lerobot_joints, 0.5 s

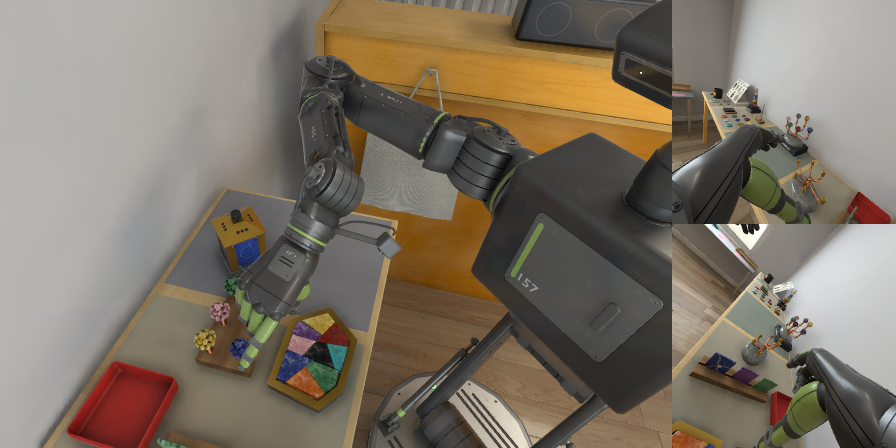R joints 106 69 -99 135 56 -55 46, 448 -186 242, 30 0 -95, 83 50 26, 72, tips 15 -12 123, 16 106 124, 6 44 74, -10 40 66, -21 39 59. L joints 42 38 -17 142 34 -88 92, 462 135 345, 49 -68 -55, -87 -44 -24, 96, tips 15 12 123, 21 -106 124, 4 -106 125, -13 -107 122, -28 -104 102. Torso joints 457. Base. Camera 529 94 755, -38 -58 -72, -85 52 3
{"right_j1.pos": 105.8, "right_j2.pos": 69.3, "right_j3.pos": -98.7, "right_j4.pos": 134.9, "right_j5.pos": 56.2, "right_j6.pos": -54.7, "right_j7.pos": 46.1, "right_grip.pos": 75, "right_thumb_x.pos": 14.7, "right_thumb_y.pos": -12.3, "right_thumb_z.pos": 123.0, "right_index_x.pos": 15.6, "right_index_y.pos": 105.7, "right_index_z.pos": 123.5, "right_middle_x.pos": 5.7, "right_middle_y.pos": 43.5, "right_middle_z.pos": 74.3, "right_ring_x.pos": -10.0, "right_ring_y.pos": 39.9, "right_ring_z.pos": 66.1, "right_little_x.pos": -21.2, "right_little_y.pos": 38.8, "right_little_z.pos": 59.4, "left_j1.pos": 41.7, "left_j2.pos": 38.0, "left_j3.pos": -16.9, "left_j4.pos": 141.9, "left_j5.pos": 33.6, "left_j6.pos": -87.7, "left_j7.pos": 91.8, "left_grip.pos": 100, "left_thumb_x.pos": 15.0, "left_thumb_y.pos": 12.0, "left_thumb_z.pos": 123.1, "left_index_x.pos": 21.1, "left_index_y.pos": -105.6, "left_index_z.pos": 124.2, "left_middle_x.pos": 4.0, "left_middle_y.pos": -106.2, "left_middle_z.pos": 125.3, "left_ring_x.pos": -12.6, "left_ring_y.pos": -106.9, "left_ring_z.pos": 121.5, "left_little_x.pos": -28.2, "left_little_y.pos": -104.4, "left_little_z.pos": 102.2, "t1.pos": 456.9, "forward.pos": 0.0, "left.pos": 0.0, "turn_left.pos": 0.0}

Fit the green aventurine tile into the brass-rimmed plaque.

{"done": true}
